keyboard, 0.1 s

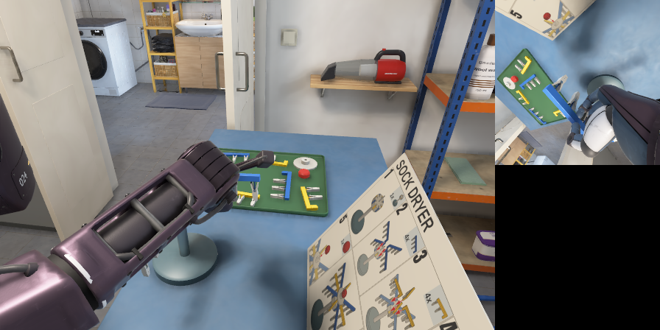R -52 323 501, -8 8 99, 2 100 -8, 2, tips 13 28 90, 15 49 91, 6 38 54, -8 36 48, -18 35 44. Base. Camera 556, -1 52 86, 100 1 0

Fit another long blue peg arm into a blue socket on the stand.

> d1 f6 w1 x2
